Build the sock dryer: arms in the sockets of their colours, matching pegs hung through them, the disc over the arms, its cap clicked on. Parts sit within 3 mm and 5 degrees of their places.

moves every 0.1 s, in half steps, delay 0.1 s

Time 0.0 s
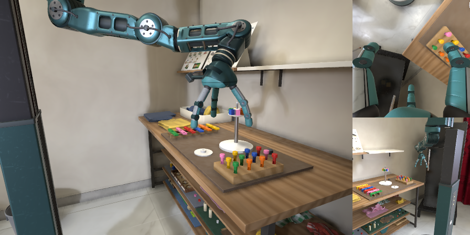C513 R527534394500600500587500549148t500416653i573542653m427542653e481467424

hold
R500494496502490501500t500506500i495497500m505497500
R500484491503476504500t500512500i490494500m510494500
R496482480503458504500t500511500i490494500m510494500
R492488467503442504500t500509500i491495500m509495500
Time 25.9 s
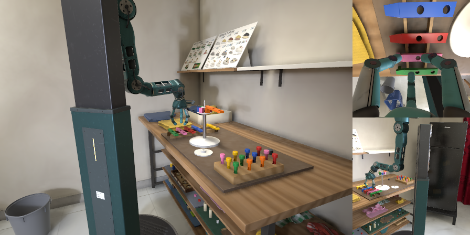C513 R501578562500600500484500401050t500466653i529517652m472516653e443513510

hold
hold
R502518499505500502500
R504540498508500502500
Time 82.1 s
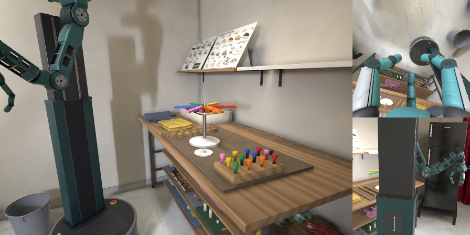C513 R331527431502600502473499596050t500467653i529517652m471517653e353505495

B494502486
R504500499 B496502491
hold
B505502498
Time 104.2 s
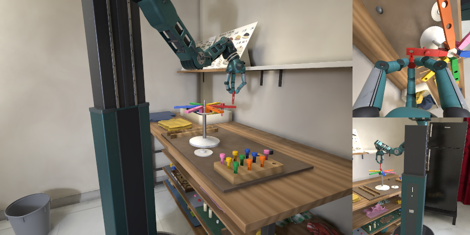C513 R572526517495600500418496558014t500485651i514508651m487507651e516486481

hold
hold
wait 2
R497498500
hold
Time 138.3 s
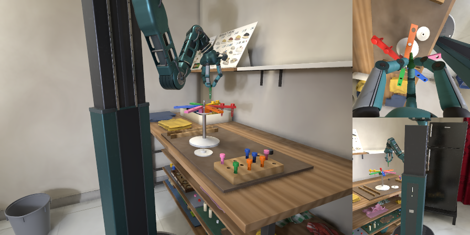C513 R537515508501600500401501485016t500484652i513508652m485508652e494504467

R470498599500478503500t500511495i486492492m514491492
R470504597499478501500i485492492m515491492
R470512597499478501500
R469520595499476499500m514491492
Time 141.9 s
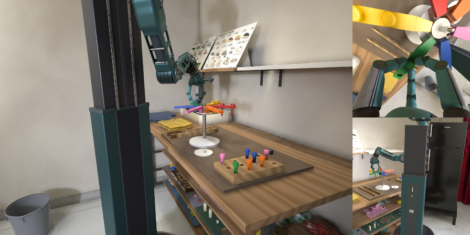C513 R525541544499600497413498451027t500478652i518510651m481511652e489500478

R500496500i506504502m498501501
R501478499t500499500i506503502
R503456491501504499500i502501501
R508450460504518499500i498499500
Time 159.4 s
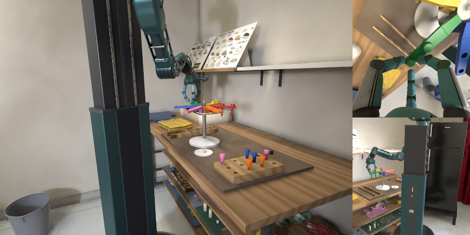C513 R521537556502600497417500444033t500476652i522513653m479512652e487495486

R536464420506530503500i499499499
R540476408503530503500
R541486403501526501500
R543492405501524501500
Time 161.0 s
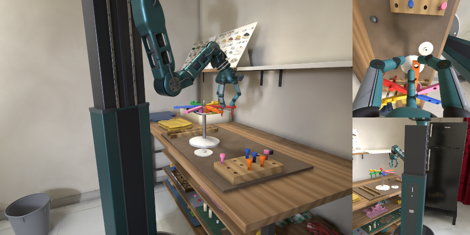C513 R556538477500600502401499515032t500476652i521512652m479512652e489511445

R537550419499524499500
R537556422497524500500
R534560422497524500500
R534562425497524497500
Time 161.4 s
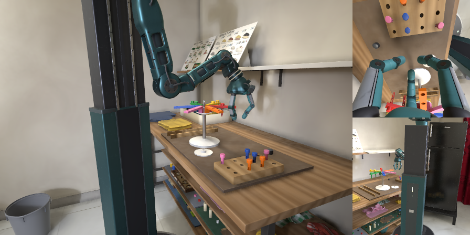C513 R564550458499600501406499533032t500476652i521512652m479512652e489511441

R532566427497524497500
R529570433499526499500
R525564446499524499500
R518554462499522499500
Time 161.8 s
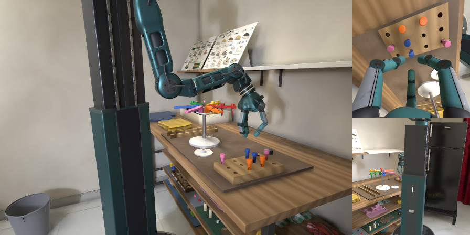C513 R570565443499600500414499550032t500476652i521512652m479512652e491511439

R511536480499514499500
R504516493499506499500
hold
hold
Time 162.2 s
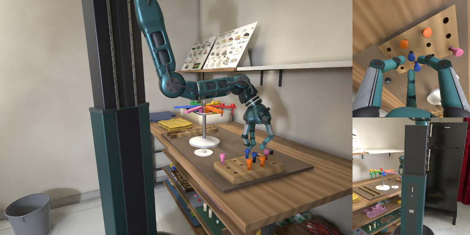C513 R572571439500600500419500558032t500476652i521512652m479512652e493511439

hold
hold
R500514500
R500530500
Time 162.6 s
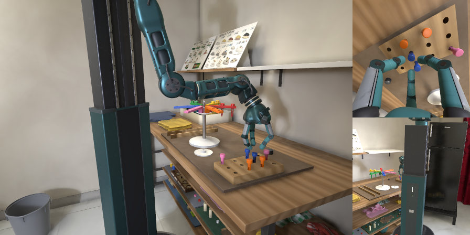C513 R572571439500600500418500558032t500476652i521512652m479512652e493511439

R500532500503500500500
R500528500t500503500i498499500m502499500
R500518500500500500500t500505500i496498500m504498500
hold
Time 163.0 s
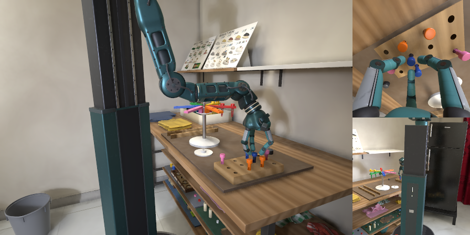C513 R572578439500600501418499558030t500477652i521512652m480512652e494510439

Rt500505500i496498500m504498500
R500500500t500504500i496498500m504498500
Ri496498500m504498500
Rt500503499i495497498m504498498
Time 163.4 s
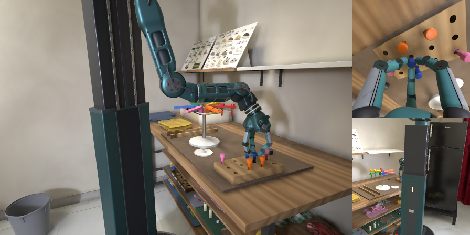C513 R572579439500600500418500558020t500483652i516509652m484509652e494510439

Rt500510495i487492493m513492493
R500496500t500517491i479488487m520488487
R500478500i481489488m519489488
R497456500500498500500t500514493m518490489
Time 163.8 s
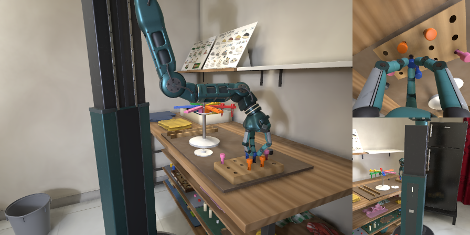C513 R572578439500600500418500558015t500485651i514508652m486508651e493510439

R492432506497492500500
R486418514496484501500i482490489m517490490
R471418533497478503500
R460422550497472503500t500513493
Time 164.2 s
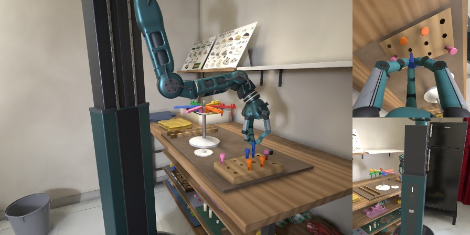C513 R571564441500600499415501552015t500486651i514508652m486508651e491511439

R453432563499470504500
R450438569499472504500
R447444571501474504500
R446448576503476503500
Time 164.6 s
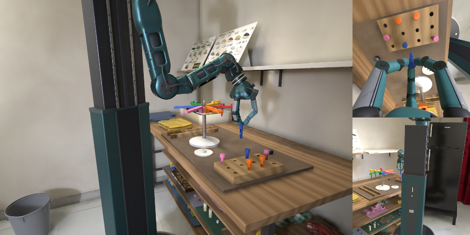C513 R561549453499600497406500533015t500486651i514508652m486508651e486512440

R447450577503476503500
R446452579501474504500
R444454580503476503500
R445456583503476503500
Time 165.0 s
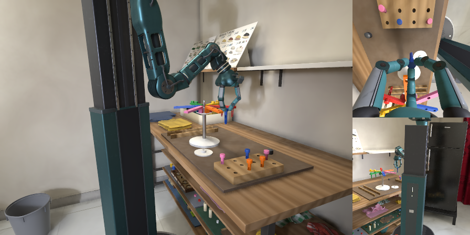C513 R547536472498600497401498512015t500486651i514508652m486508651e484512444

R446460581501476501500
R445462583501476501500
R442466583503476500500
R443468584503474500500
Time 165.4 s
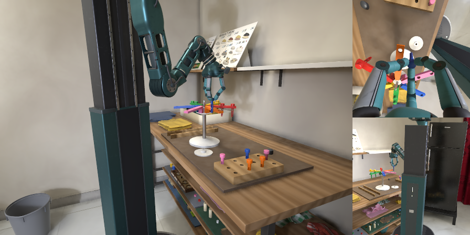C513 R535527490498600498400498494015t500486651i514508652m486508651e485511451

R442472583503474500500
R440476584503474500500
R439480586501474499500
R440488584500472497500
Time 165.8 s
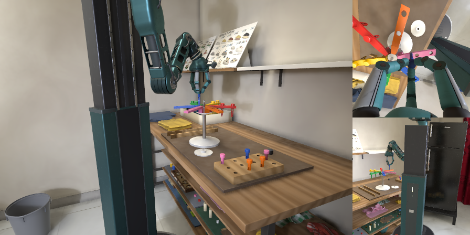C513 R522521508500600499403500474015t500486651i514508652m486508651e484508462

R443500579501470496500
R450510569501470496500
R468520544501478496500
R486524520500486497500
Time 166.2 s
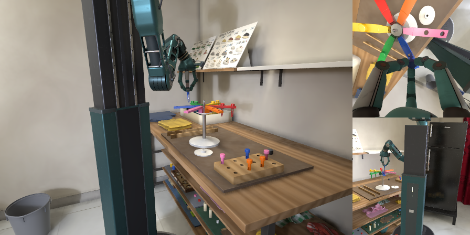C513 R510522525504600499411503454015t500486651i514508652m486508651e480507467

R496518504
hold
hold
hold
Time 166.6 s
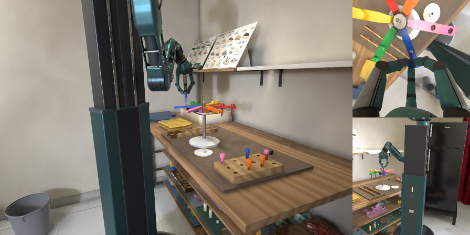C513 R509525526505600499413504450015t500486651i514508652m486508651e480507466

R501506499500500503500
R503514497501500504500
R504522499
R503530500
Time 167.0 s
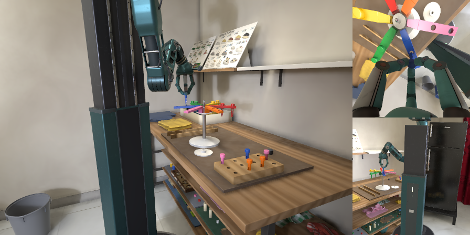C513 R510527526503600500413502450015t500486651i514508652m486508651e480508464

R501540499
R501544499
R500546497
R501550499499500499500t500514492i482489488m518489489
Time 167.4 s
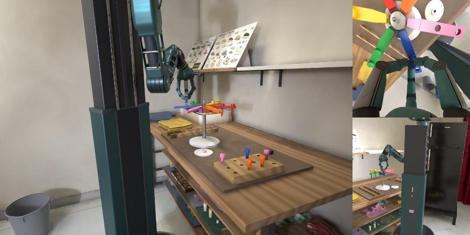C513 R510535526503600500413503450014t500486651i514508651m486508651e479509460

R501546501499500496500
R500540500497500494500t500515492i481488488m519489488
R499526499499500496500t500517491i478487486m521487486
Rt500518490i476486484m524486484
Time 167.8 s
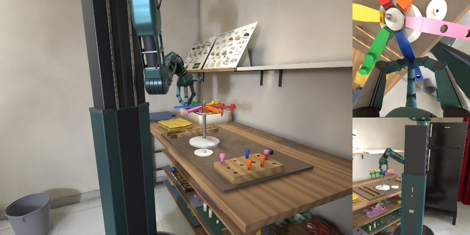C513 R510541526506600499413505450014t500486651i514508651m486508651e478510458

R501514499t500520489i474485483m525486483
Ri475485483
Rt500515492i480489488m519489488
R501506499499500504500t500505498i493496497m507496497
R503498497500500508500t500499500i501500500m499500500
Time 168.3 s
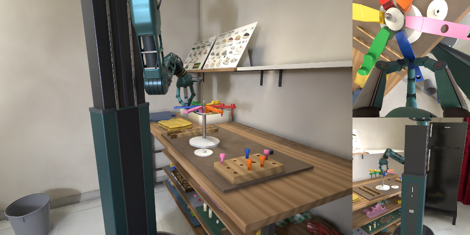C513 R510541526506600500413506450014t500486651i514508651m487508651e478510458

R504498499499500507500t500499500
Rt500498500i501501500m499501500
Rt500497500i502501500m499501500
Rt500495500i503502500m498501500
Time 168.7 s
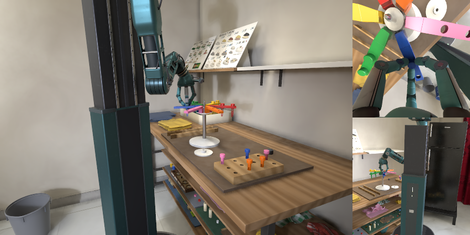C513 R510541526503600499413502450019t500484651i516509651m484509652e479510458

R500500500m498501499
Ri501501500
hold
hold
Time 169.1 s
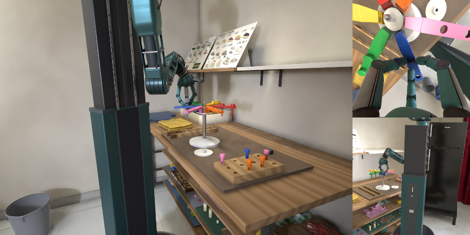C513 R510541525503600499413502450025t500480651i518511651m482510651e479510458

Rt500500501
R497500500
Rt500501500
hold
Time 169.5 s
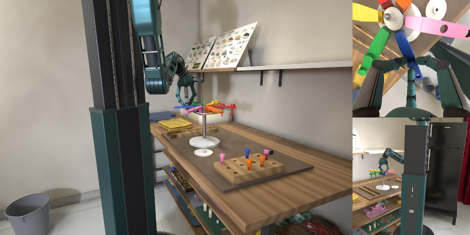C513 R510541526503600499413502450025t500480651i518511651m482510651e479510458

hold
R500478500501502501500
R501458493501508501500
R507462459503530506500t500497500i501501500m499501501
R512478422507552510500t500496501i502501501m498501502
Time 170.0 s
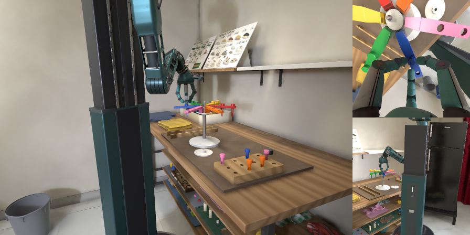C513 R510536525502600500412502453025t500481651i518511651m482510651e479509460

R516492401507556510500
R517500391504552510500t500498501i502501501m498501501
R514506388503548511500
R513510390502544510500
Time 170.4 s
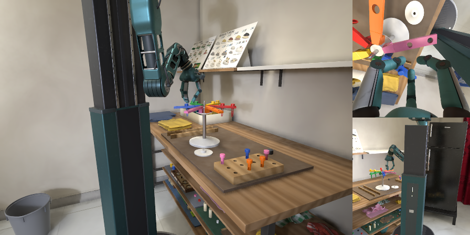C513 R513534503495600506400495494030t500477652i520512652m480512652e477512445

R511512391500542508500t500499500
R508512391499542510500
R506512391499540510500
R504512392497540509500
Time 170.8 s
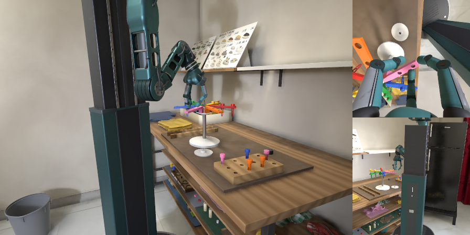C513 R515536479490599510404487526032t500476652i521512652m479512653e470513432

R501512390496542510500
R499512390494544511500
R494512391495544514500
R490512393495544514500
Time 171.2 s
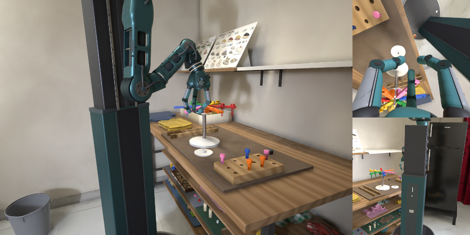C513 R515538458486598513416481552032t500476652i521512652m479512653e462512428

R486512391493546513500
R482512393493546513500
R475512394493546513500
R468514396493546513500
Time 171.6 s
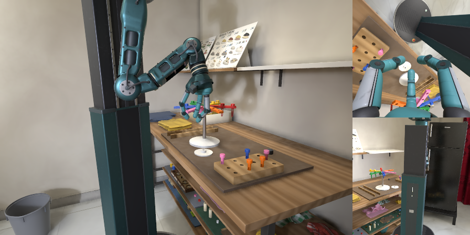C513 R511541432480597517445475580032t500476652i521512652m479512653e454511436

R458516397492548511500
R452516400490548507500
R445518405489544506500
R438518409490544504500
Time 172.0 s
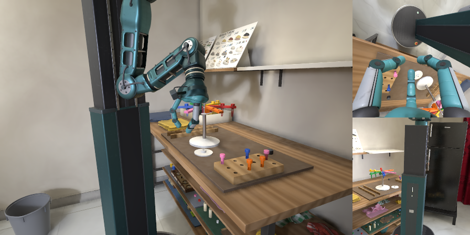C513 R502544410480596520480476595032t500476652i521512652m479512653e457511446

R434520416489544503500
R430522417487544502500
R425524422487542502500
R421524423487542502500
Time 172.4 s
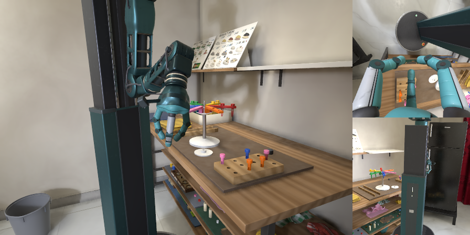C513 R487549392486597519513482598032t500476652i521512652m479512653e464511450

R420524425486540500500
R417524428486540500500
R416524432487540502500
R414524433487540502500
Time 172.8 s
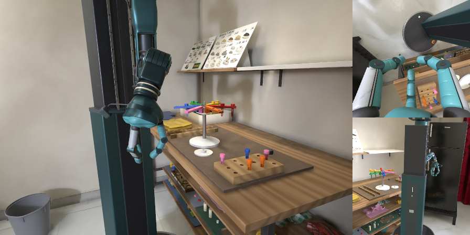C513 R469554376492599515543490590032t500476652i521512652m479512653e472512446

R413526435487540502500
R413526435489538500500
R411524436489538500500
R410524438490538502500
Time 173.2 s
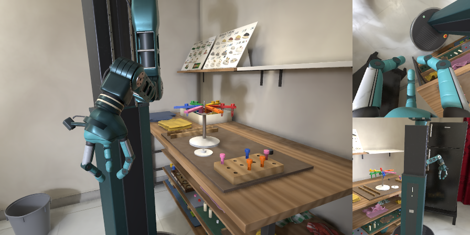C513 R451559363497600509568496574032t500476652i521512652m479512653e473513433

R410524438490538502500
R411522439490536499500
R422520449490532499500
R437516458492526500500
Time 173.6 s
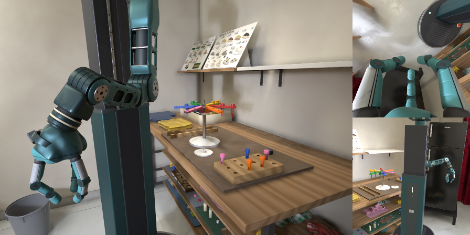C513 R431565350500600503586499552032t500476652i521512652m479512653e467511418

R464508476496514501500
hold
hold
hold
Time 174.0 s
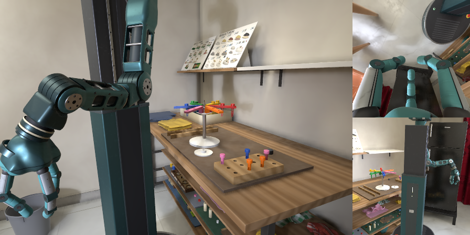C513 R425566345500600500590500544032t500476652i521512652m479512653e465510415

hold
hold
R500500497
hold
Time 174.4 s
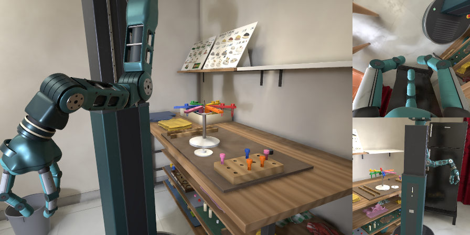C513 R425566346500600500590500544032t500476652i521512652m479512653e465510415

R501500499
hold
hold
hold
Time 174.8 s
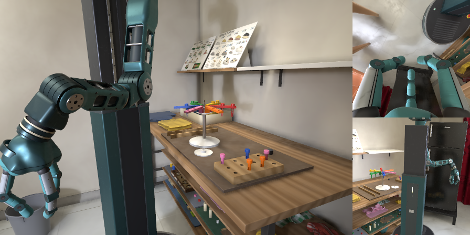C513 R425566345500600500590500544032t500476652i521512652m479512653e465510415

B500500503
B501500509
B501500516
B502500522
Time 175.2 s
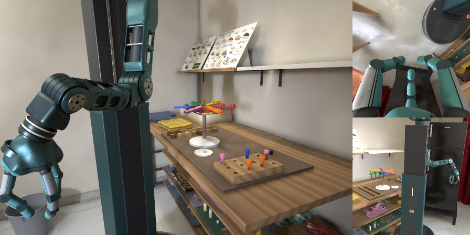C513 R428566344500600500589500546032t500476652i521512652m479512653e466510415

B502500528
B503500534
B503500539
R503500500 B503500544
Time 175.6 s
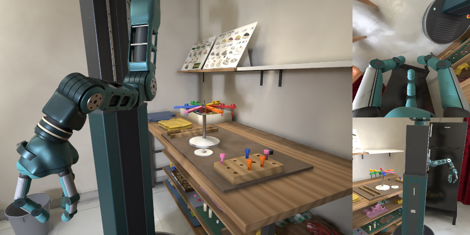C513 R439566341500600500584500555032t500476652i521512652m479512653e470510415

B504500549
B504500554
B505500559
B505500564
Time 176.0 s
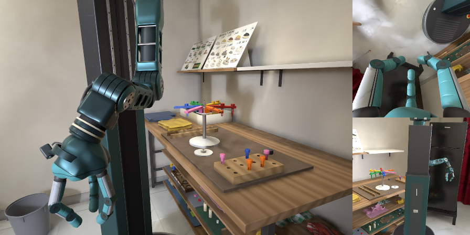C513 R456566339500600500575500566032t500476652i521512652m479512653e475510416

B505500568
B505500571
B506500574
B506500577
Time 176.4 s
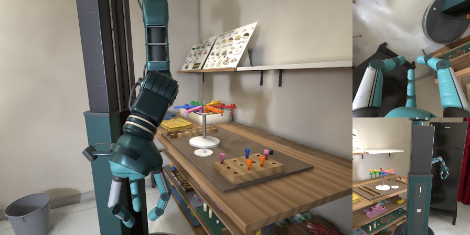C513 R485566340500600500557500582032t500476652i521512652m479512653e486510420

B506500580
B507501582
B507501584
B507501584
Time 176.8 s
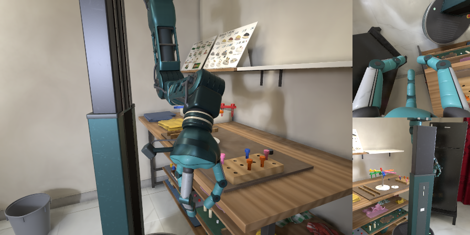C513 R510566346500600500538500592032t500476652i521512652m479512653e492510424

B506501584
B506501584
B507501584
B507501583
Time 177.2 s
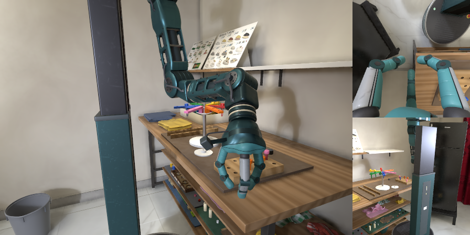C513 R536566361500600500513500599032t500476652i521512652m479512653e500510432

B506501582
B506501580
B506501577
B506501574
